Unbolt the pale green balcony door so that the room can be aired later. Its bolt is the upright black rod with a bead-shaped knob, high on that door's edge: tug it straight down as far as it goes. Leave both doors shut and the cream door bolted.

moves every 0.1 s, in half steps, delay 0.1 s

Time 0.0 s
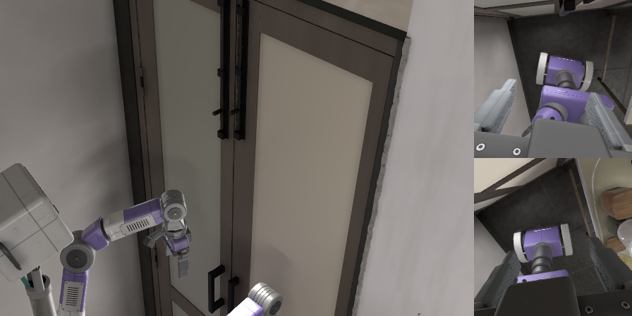C536 R524868514500600500546500411094e471827465 L461845579500600500546500411094e394816562

hold
R500496500 L500496500
R500486500e500486500 L500486500e500486500
R500474500e500472500 L500474500e500472500
R500462500e500462500 L500464500e500462500
R500454500e500460503 L500454500e503460500
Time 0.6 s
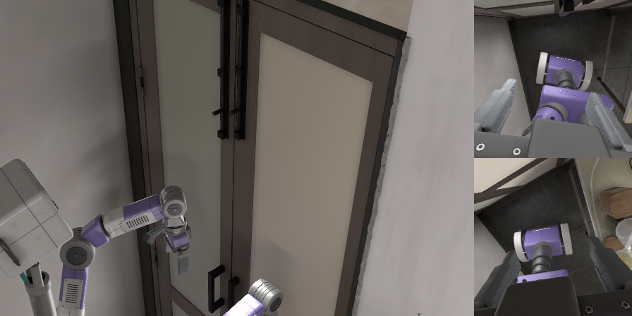C536 R524861514500600500546500411094e471822465 L461838579500600500546500411094e395811562

R499452502e500460503 L500450500e506460499
R500458500e502462501 L500456500e503460500
R500460500e500460500 L500462500e500460500
R500460500e500460500 L500462500e499460502
R500460500e500460500 L500460500e500460500
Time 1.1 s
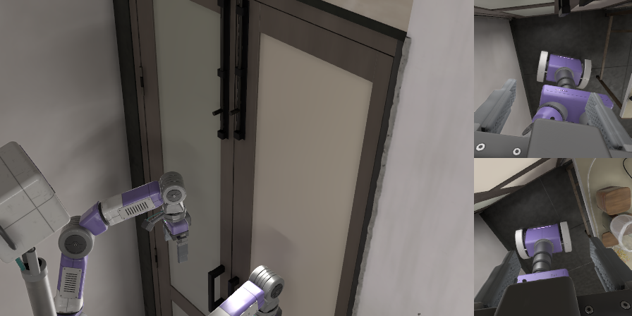C536 R524849514500600500546500411094e471810465 L461825579500600500546500411094e395799562

R500460500e500460500 L500460500e500460500
R500460500e500460500 L500460500e500460500
R500460500e500460500 L500460500e500460500
R500462500e500460500 L500462500e498460499
R500462500e500460500 L500460500e500460500
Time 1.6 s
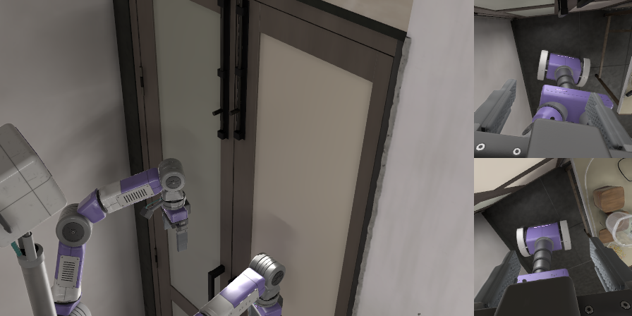C536 R524838514500600500546500411094e471799465 L461814579500600500546500411094e395788562

R500460500e500460500 L500460500e500460500
R500462500e500460500 L500462500e499460502
R500470500e500460497 L500470500e494460501
R500482500e499470494 L500482500e494470501
Re500486497
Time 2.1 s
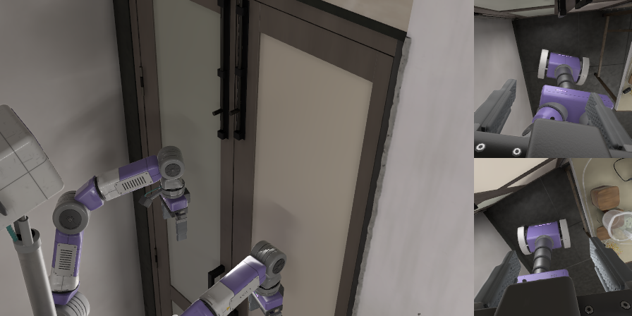C536 R524830514500600500546500411094e471789465 L461807579500600500546500411094e395778562

hold
hold
hold
hold
L506494505505504496460
L513488512511510491460
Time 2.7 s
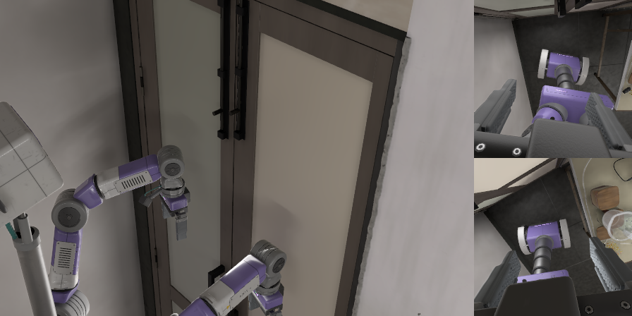C536 R524830514500600500546500411094e471789465 L462806579502600503544502410094e394777562

L518482516517516487460
L521476518521518485500
L521472518523520485460
L523468516526522484467
L521464515528520486500
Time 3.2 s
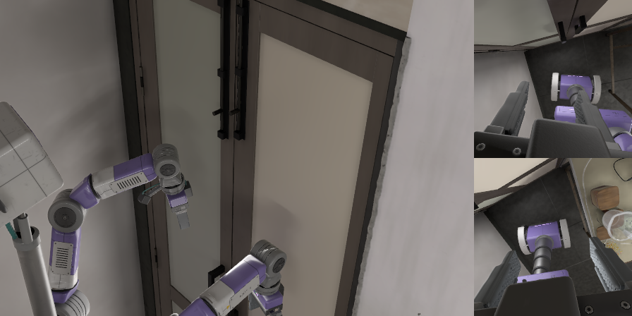C536 R524830514500600500546500411094e471789465 L468798584518596522527517405054e392777561

L518460513528520486500
L516456509528522486500
L514454508528522488500
L512452507528520488500
L511450505528520488500
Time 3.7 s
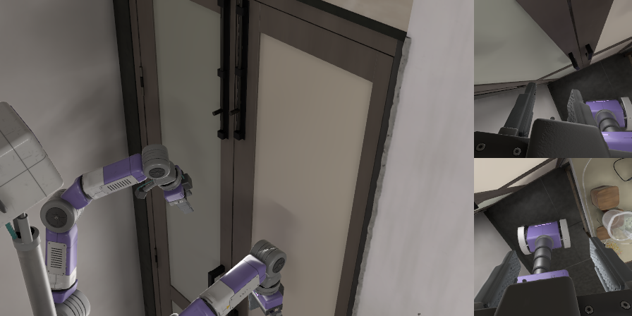C536 R524830514500600500546500411094e471789465 L472787586534585539513537408044e388776560

L509448504530518490500
L510444503531518491500
L509442501531518491500
L509440501531518491500
L507438500531516491500
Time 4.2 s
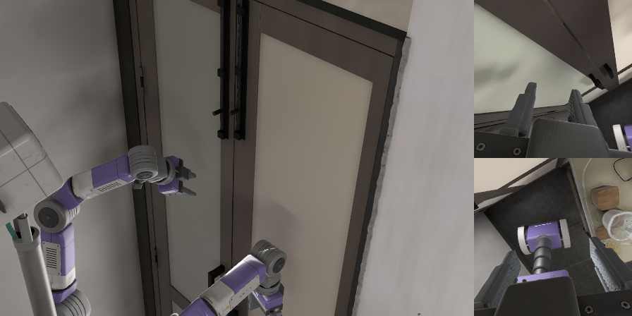C536 R524830514500600500546500411094e471789465 L475771587550568554502562421044e385776560

L507436500533516492500
L508434499533516492500
L507434500535514493500
L509432501535512493500
L509430501535512493500
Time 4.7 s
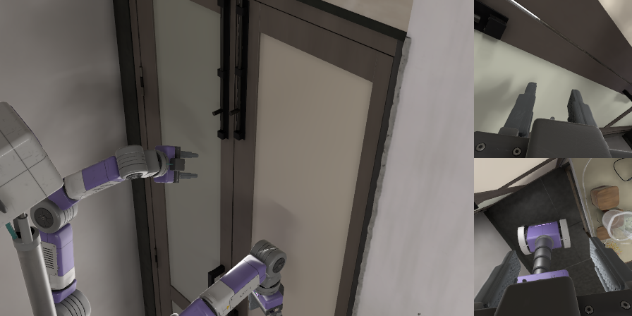C536 R524830514500600500546500411094e471789465 L476753587562544565498584445044e384776559

L510430503535512496500
L512430504535510496500
L514428505536508494500
L515428506536508494500
L516434509535508496500
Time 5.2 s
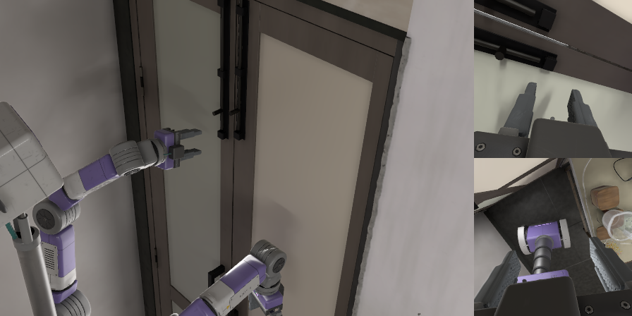C536 R524830514500600500546500411094e471789465 L480731588571516569498598480044e387776557

L515440511532506496500
L515450511525502496500
L513460509520502497500
L508474506513502499500
L503486502507500500500
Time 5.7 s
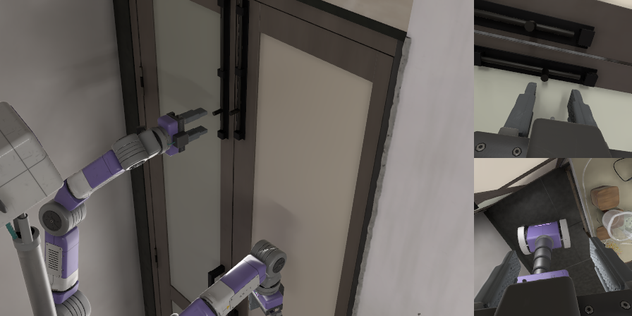C536 R524830514500600500546500411094e471788465 L484720591573501569500600499044e391776556

L502494501
L500498500501500498500
hold
hold
L511498505
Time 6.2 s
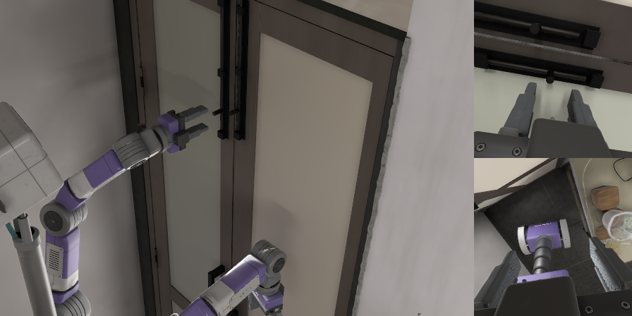C536 R524830514500600500546500411094e471789465 L484720591573500569500600500044e391776556

L525494510
L532494514
L532494514
L524496515
L515498513500500500460
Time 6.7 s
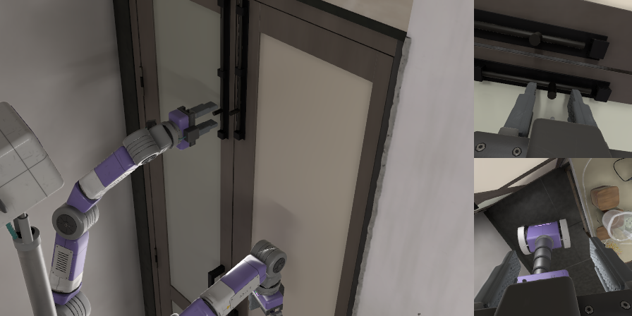C536 R524830514500600500546500411094e471788465 L491718595573500569500600500044e401777553

L509500511500500500460
L505500506500500500460
hold
hold
L500500500500500500470
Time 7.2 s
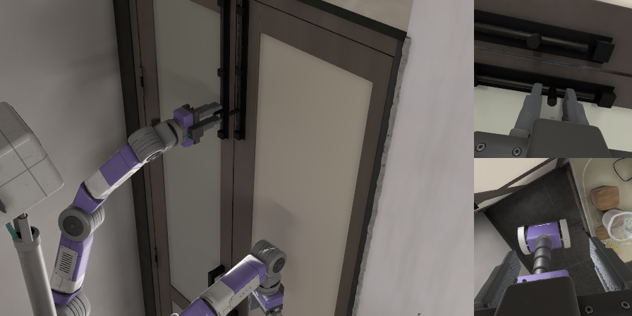C536 R524830514500600500546500411094e471789465 L492718596573500569500600500011e403777553

hold
hold
hold
L502512504
L504526505
L505542506
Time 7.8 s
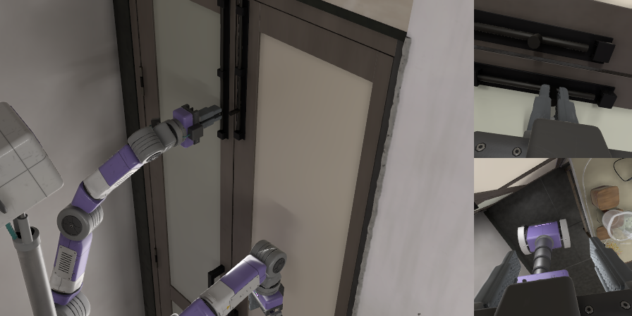C536 R524830513500600500546500411094e471788465 L492719596573499568501600500011e400777554

L509552509
L510554510
L510554510
L512550511
L512544514
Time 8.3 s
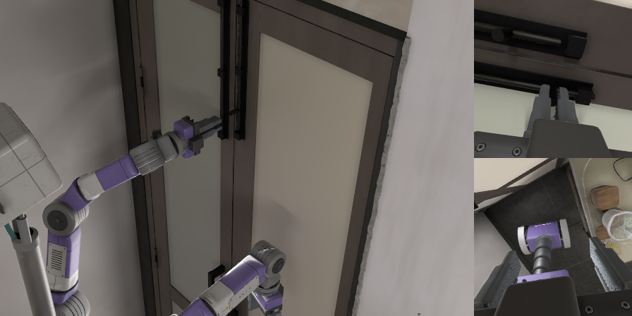C536 R524830513500600500546500411094e471788465 L492728596573498568502600501011e392776558

L514538515
L515540516
hold
hold
hold
L509522509497500508510
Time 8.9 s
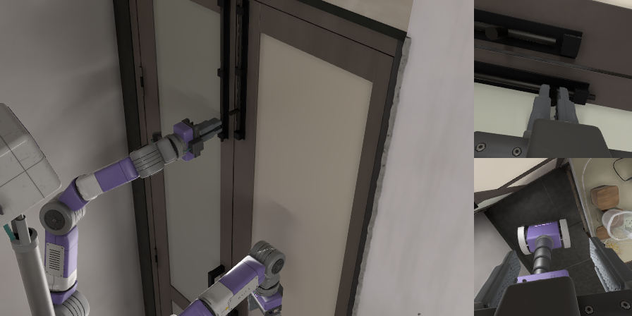C536 R524830513500600500546500411094e471788465 L492728596573496568503600502011e391776558

L502506504495500506514
L500502503
hold
hold
L498500496
